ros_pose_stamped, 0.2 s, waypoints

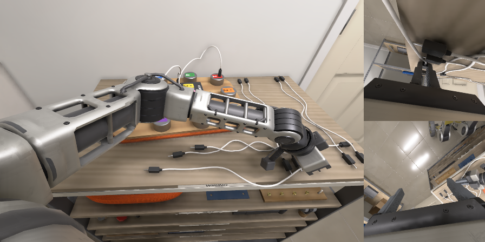R 343 -381 292, 0 0 -100, 0 100 0, 110. L 496 -176 34, 35 -63 -70, 87 48 0, 12. Base. Head 26 43. Camera 114 36 424, 65 32 -69, 44 -90 0
right_pose: {position: {x: 0.3426, y: -0.3809, z: 0.2921}, orientation: {x: 0.000, y: -1.000, z: 0.000, w: 0.000}}
right_gripper: {position: 0.1100}
left_pose: {position: {x: 0.4961, y: -0.1765, z: 0.0342}, orientation: {x: 0.468, y: 0.794, z: -0.197, w: 0.335}}
left_gripper: {position: 0.0119}
base: {forward: 0.0000, left: 0.0000, turn_left: 0.000}
head: {pan: 0.454, tilt: 0.759}

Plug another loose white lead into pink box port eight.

left_pose: {position: {x: 0.4961, y: -0.1763, z: 0.0342}, orientation: {x: 0.468, y: 0.794, z: -0.196, w: 0.334}}
left_gripper: {position: 0.0000}
base: {forward: -0.0001, left: 0.0000, turn_left: 0.000}
